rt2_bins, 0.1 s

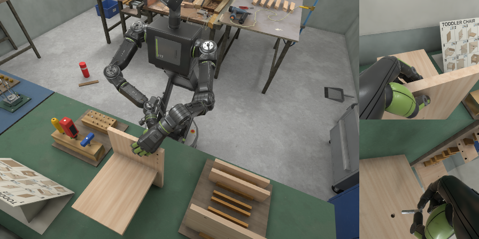R 611 153 952, 98 9 18, 1 87 -50, 0, tips 18 35 106, 19 56 107, 6 44 67, -10 42 60, -21 40 54. L 692 157 1088, 4 -62 -79, -100 2 -7, 11, tips 18 -33 124, 22 -59 125, 6 -59 125, -13 -59 121, -27 -58 110. Base. Camera 1030 462 1778, -60 -23 -77, -41 91 6

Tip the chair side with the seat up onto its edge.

0 130 128 128 128 128 128 255 128 128 128 128 128 128 128 128 128 128 128 128 128 128 128 128 128 128 128 128 128 254 128 128 128 128 128 128 128 128 128 128 128 128 128 128 128 128 128 128
